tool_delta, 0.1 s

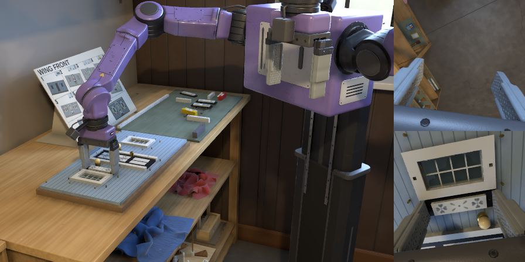R -283 554 1120, 0 100 0, -93 0 36, 88. L 169 204 731, 0 100 0, 55 0 -83, 94. Base. Camera 600, 0 37 93, 100 1 0

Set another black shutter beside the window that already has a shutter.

R499500494500500500500 L500500500 B500500500
